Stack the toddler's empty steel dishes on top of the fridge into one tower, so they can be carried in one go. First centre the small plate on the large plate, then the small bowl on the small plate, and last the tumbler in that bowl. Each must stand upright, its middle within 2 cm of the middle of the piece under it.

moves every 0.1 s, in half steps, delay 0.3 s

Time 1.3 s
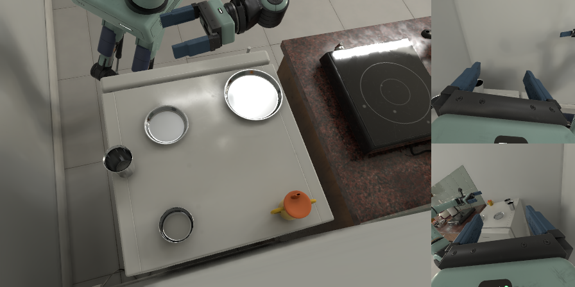C568 R372613419559507419420520444094e366585532 L484621358406507466468518593094e525609451

hold
L499510501497496494500
L499524501493490487495
L497540503487484479500
L499550504481478471489
L499558504478476465500
L499560504479476461489
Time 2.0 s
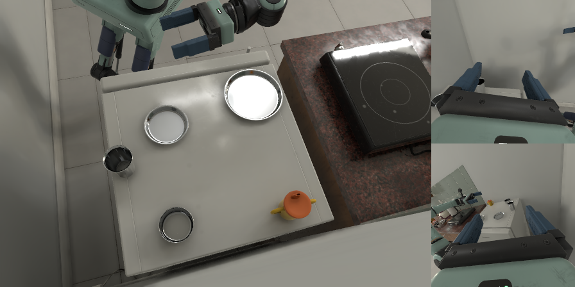C568 R372613419559507419420520444094e366585532 L483623358407509463466522592089e525609453

L499558504481476459500
L500558503484476456489
L500558503486476456500
L500556503488478455489
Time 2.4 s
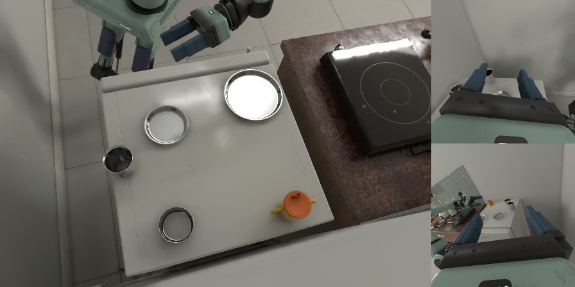C568 R372613419559507419420520444094e366585532 L483632359416521450460539583067e523606460

L500556503491480455500
L501556504492480453489
L501558504496482452500
L500558506498482451488
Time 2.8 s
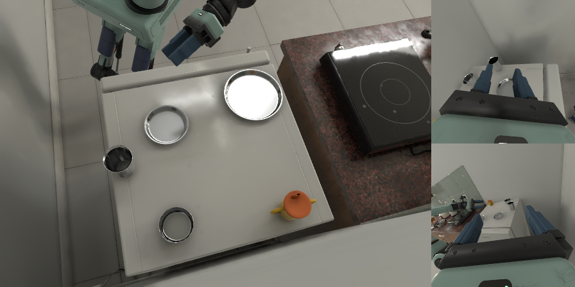C568 R372613419559507419420520444094e366585532 L483641359430535438461555574045e519602467

L500560506501484450500
L500560506505486452493
L500562506508486452500
L499564504512488453500
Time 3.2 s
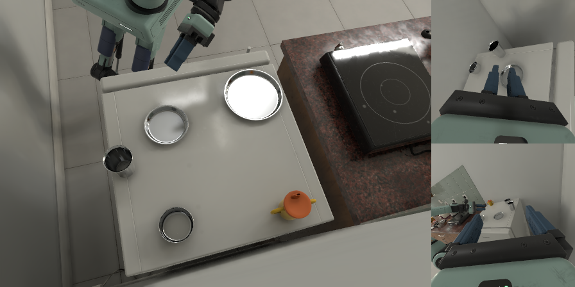C568 R372613419559507419420520444094e366585532 L483650360448550430470566569022e513597471

L497566506516488452500
L494570506520490453500
L492574506523492456500
L489578503526494459500
